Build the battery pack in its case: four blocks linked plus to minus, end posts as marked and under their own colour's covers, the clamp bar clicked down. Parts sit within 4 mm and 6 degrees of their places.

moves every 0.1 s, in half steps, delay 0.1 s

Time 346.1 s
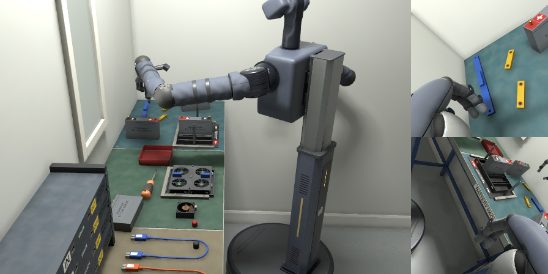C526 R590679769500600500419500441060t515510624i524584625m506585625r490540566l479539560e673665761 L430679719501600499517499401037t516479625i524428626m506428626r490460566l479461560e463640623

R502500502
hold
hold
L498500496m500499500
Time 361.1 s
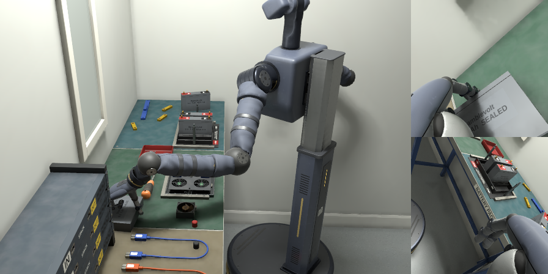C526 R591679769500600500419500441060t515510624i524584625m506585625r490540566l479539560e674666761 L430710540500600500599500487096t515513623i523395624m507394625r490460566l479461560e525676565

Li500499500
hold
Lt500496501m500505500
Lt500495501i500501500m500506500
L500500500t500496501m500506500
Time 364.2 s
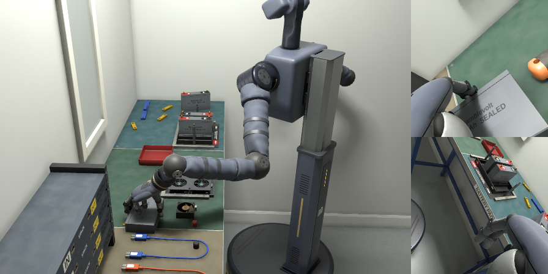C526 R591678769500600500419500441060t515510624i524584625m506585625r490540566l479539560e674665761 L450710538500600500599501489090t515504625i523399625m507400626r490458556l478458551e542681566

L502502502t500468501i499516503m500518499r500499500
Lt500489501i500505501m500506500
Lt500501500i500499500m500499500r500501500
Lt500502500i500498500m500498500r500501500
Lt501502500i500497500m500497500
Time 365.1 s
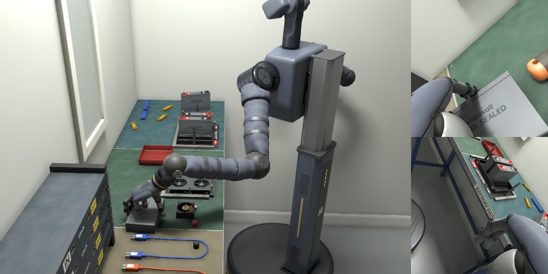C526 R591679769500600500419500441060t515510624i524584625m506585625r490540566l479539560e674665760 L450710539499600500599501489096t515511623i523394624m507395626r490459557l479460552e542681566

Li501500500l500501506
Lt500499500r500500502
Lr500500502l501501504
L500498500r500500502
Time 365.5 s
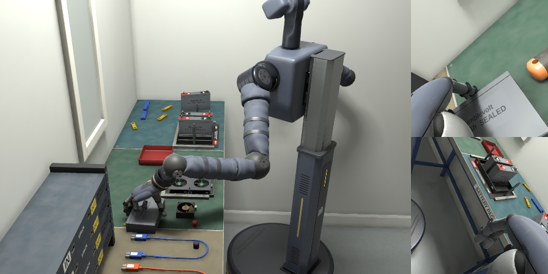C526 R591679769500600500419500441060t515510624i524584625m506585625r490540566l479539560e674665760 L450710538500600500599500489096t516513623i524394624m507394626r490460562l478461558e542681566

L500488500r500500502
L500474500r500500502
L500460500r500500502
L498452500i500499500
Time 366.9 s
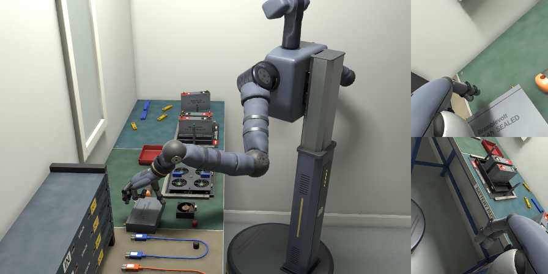C526 R591679769500600500419500441060t515510624i524584625m506585625r490540566l479539560e674665760 L450698538500600500599500489096t515512623i523394624m506398626r490460566l479461560e541677563

Li494500499m501541454
Lm501518468
Li499500500
Lm500502493
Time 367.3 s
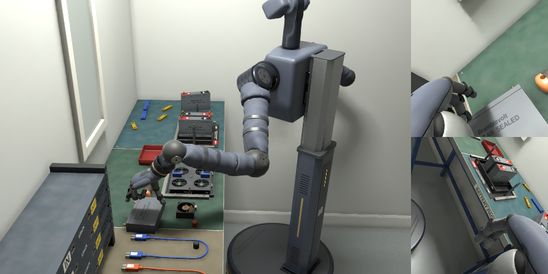C526 R591679769500600500419500441060t515510624i524584625m506585625r490540566l479539560e674665760 L450698538500600500599500489072t516511623i515394623m506455580r490460566l479461560e541677563

hold
hold
hold
hold
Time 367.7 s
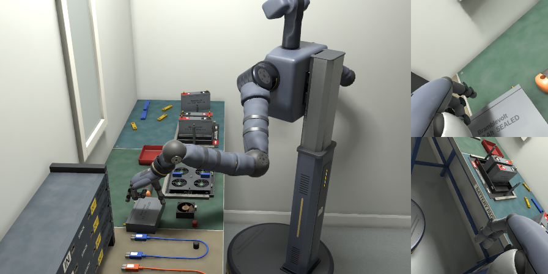C526 R591679769500600500419500441060t515510624i524584625m506585625r490540566l479539560e674665760 L450698538500600500599500489072t515512623i515395624m506457574r490460566l479461560e541677563

L498500504500494500500t500496501i500504501
L495500506498484500500t500484502i500516502
L495500510496476500500t500483501i500518501
L493500513494470501500t500486500i500514500
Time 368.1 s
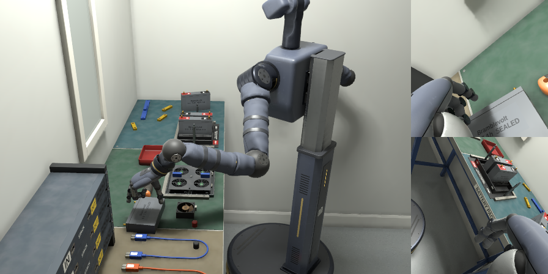C526 R591679769500600500419500441060t515510624i524584625m506585625r490540566l479539560e674665760 L449698539500600499600500497057t515503624i515405625m506457574r490460566l479461560e541677563

L490500515492466501500t500489500i500512500
L488500515492464499500t499485500i499513500
L488500515494462497500t500485500i500513500
L488502515494462497500t500489500i500512500
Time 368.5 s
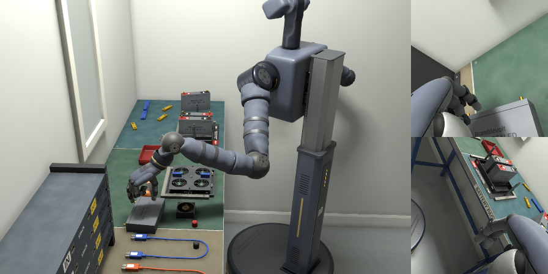C526 R591679769500600500419500441060t515510624i524584625m506585625r490540566l479539560e674665760 L447698542501600494597500523031t515485624i515422625m506457574r490460566l479461560e542680565

L488500515494464497500t500491500i500512500
L488500515494464497500t500492500i500511500
L488500515494464497500t500491500i500505500
L491500513494464495500t500496500i500503500
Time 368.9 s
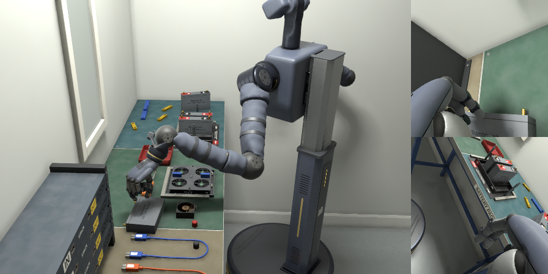C526 R591679769500600500419500441060t515510624i524584625m506585625r490540566l479539560e674665760 L444698546506599490585500553011t515472624i515436625m506457574r490460566l479461560e536682567

L489500513494464495500t500496500
L488502515494464495500t501493498i501510498m500500499r500500499l500499499
L488502515495464493500t500498500i500501500m500499500r499500500l500499500
L489500513495464493500e454488501
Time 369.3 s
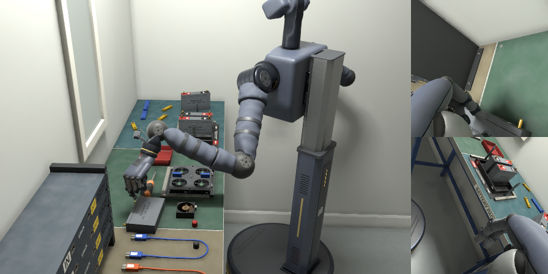C526 R591679769500600500419500441060t515510624i524584625m506585625r490540566l479539560e674665760 L442699549513598488567500574002t516466624i516442625m506457574r490460565l479461559e527681569

L489500513497464494500m500500501r500500501l500500501e452486501
L489500513497464494500e451486507
L489500513497464494500
L489500513497464494500
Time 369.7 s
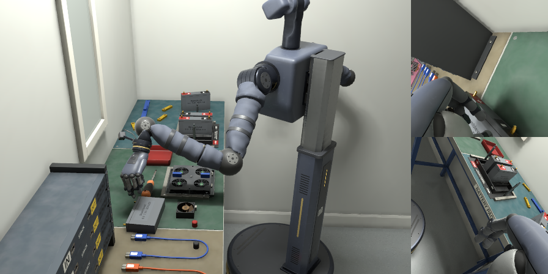C526 R591678769500600500419500441060t515510624i524584625m506585625r490540566l479539560e673666761 L440698551520598490547500588006t515468625i516438625m506456575r490460566l479461560e519679569

L489502513499466494500e453482507
L489500511499470494500e465442472
L491504509499474494500e473412453
L493512507500476496500e475428469
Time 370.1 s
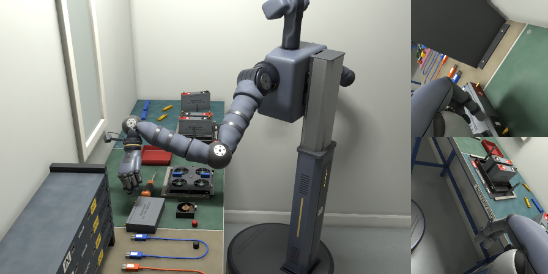C526 R591679769500600500419500441060t515510624i524584625m506585625r490540566l479539560e673666761 L438699554526596493524500597006t515468625i516438625m506456575r490460566l479461560e510672569

L495522506500482498500e481458488
L498532504500492498500e490482495
L498528502
L500514500502498500500
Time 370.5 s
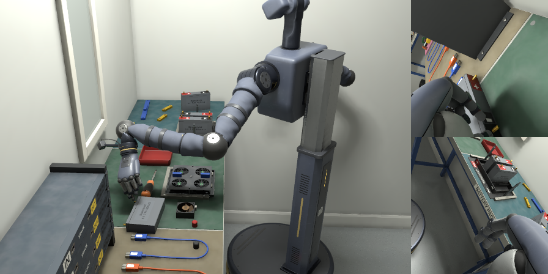C526 R591679769500600500419500441060t515510624i524584625m506585625r490540566l479539560e673666761 L437705555529596496513500599006t515468625i516438625m506456575r490460566l479461560e506661564

hold
L502500500500500500500
hold
L500510500
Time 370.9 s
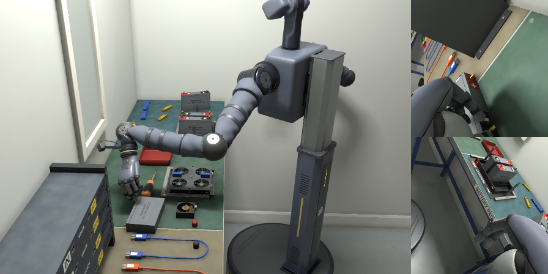C526 R591679769500600500419500441060t515510624i524584625m506585625r490540566l479539560e673666761 L437705555529596497512500599006t515468625i516438625m506456575r490460566l479461560e506662565

L498526500
L500532500498502500500
L502526500
L504518500
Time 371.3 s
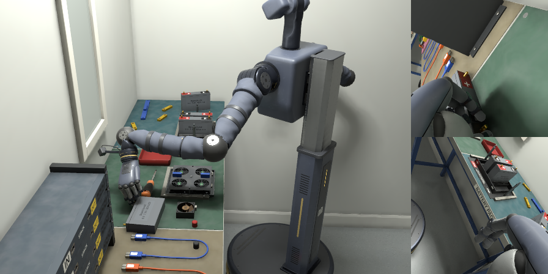C526 R591679769500600500419500441060t515510624i524584625m506585625r490540566l479539560e673666761 L437710555529596496513500599006t515468625i516438625m506456575r490460566l479461560e506663565

hold
hold
hold
L502500498t500494500i500505500
L504498498
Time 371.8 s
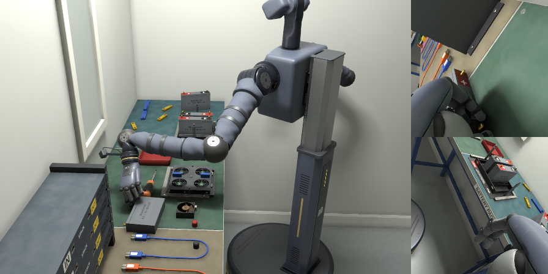C526 R591679769500600500419500441060t515510624i524584625m506585625r490540566l479539560e673666761 L438712555529596496513501599005t515467625i516439626m506456575r490460566l479461560e507664565

Lt500494500i501505500
Lt500499499i501505500
Lt499500499i500505500
Li500505500
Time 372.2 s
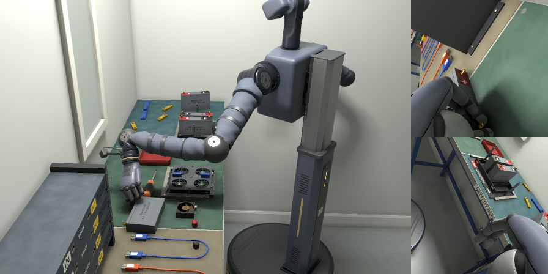C526 R591679769500600500419500441060t515510624i524584625m506585625r490540566l479539560e673666761 L438712555529596496513501599000t516466625i516445626m506456575r490460566l479461560e507664565

Lt499492498i500504498m500500499l500500499
L500500500t500484496i502510495m500500497r500500497l500500497
Ll501500497
Lt501483494i502510495m500500497r500500497
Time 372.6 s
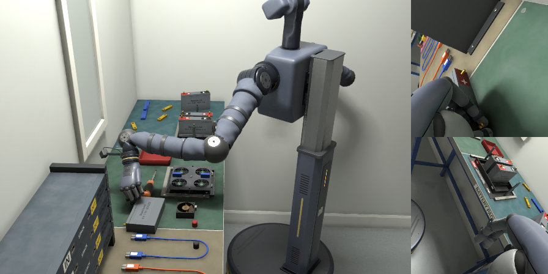C526 R591679769500600500419500441060t515510624i524584625m506585625r490540566l479539560e673666761 L438712555529596496513500599000t516465625i517448625m506456572r490460564l479461557e507665565

L500498498500500502500t501481493i502514494m500500497r500500497l501499498
L502494496501498506500t502479492i503515493m500500497r500500497l501500498
L504488496501496510500t502477491i504517492m500500497r500500497l500500498
L506484497499496514500i503517492m500500497r500500497l500500498
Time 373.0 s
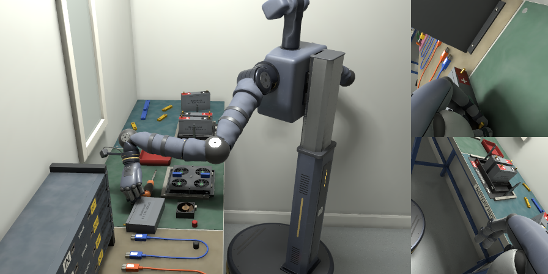C526 R591679769500600500419500441060t515510624i524584625m506585625r490540566l479539560e674666761 L438712555526597498511499599000t516464625i517449624m506456569r490460561l479460555e509666565

L506482497498496516500m500500497l500500498
L508480497498496516500m500500497r500499497l500499498
L508480497500496516500
L508482497500498516500m500500497l500499498
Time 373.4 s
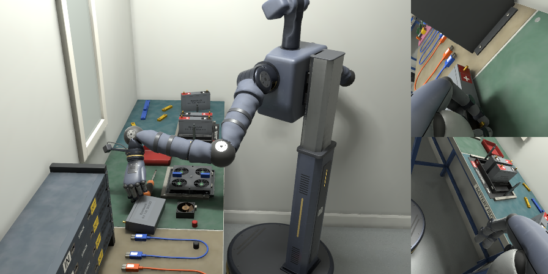C526 R591679769500600500419500441060t515510624i524584625m506585625r490540566l479539560e673666761 L440709555514599499508500600000t516464625i519449624m506456565r491459558l479460553e514668564

L508482497500500518500m500499498r499499499e529506491
L508482497500502518500
L510482497500500516500
L510482497500500516500m500499499r500499499l500499499
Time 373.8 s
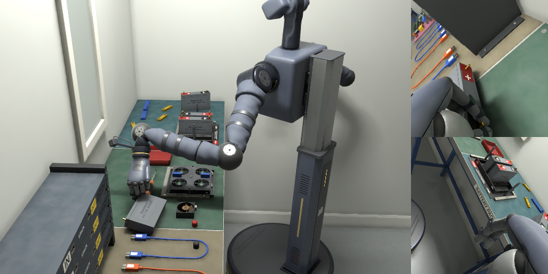C526 R591679769500600500419500441060t515510624i524584625m506585625r490540566l479539560e673666761 L441706555502600500508499600000t516464625i519449624m506455563r490459557l478459551e520671563

L510482497500500518500
L512482497500500518500
L512484497500500516500
L513486495500500516500
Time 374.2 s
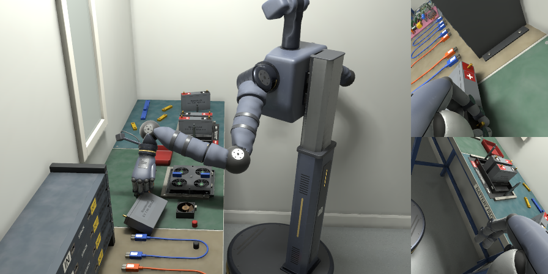C526 R591679769500600500419500441060t515510624i524584625m506585625r490540566l479539560e673666761 L442703555491600502508499600000t515463625i519449624m506454562r490458556l478458550e525673563

L513486495500500518500
L513486495500500518500
L515486495500500516500
L515486495500500516500
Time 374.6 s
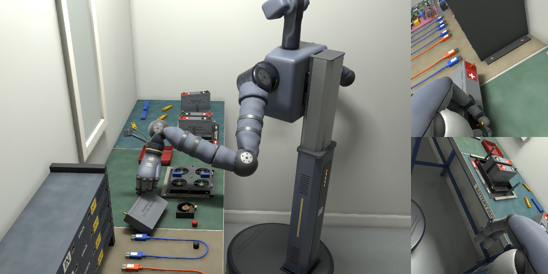C526 R591679769500600500419500441060t515510624i524584625m506585625r490540566l479539560e674666761 L444701554479598503508498600000t515463624i519449624m506454562r490458556l478458550e532677564

L515488495500500516500
L514488497500500518500
L516488498500500518500
L517490496500500516500e538510506
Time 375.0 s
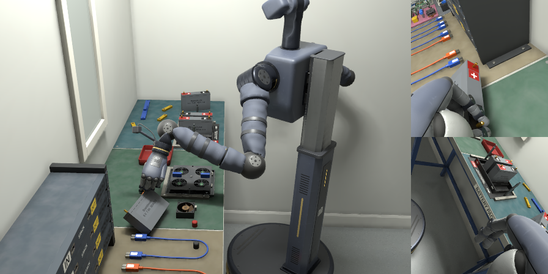C526 R591679769500600500419500441060t515510624i524584625m506585625r490540566l479539560e673666761 L446698554467594505508498600000t514463624i519449625m506454562r490458556l478458550e539680565

L517490496500500516500e537508508
L518490498500500518500e539512512
L518490498500500518500
L522488498501500514500
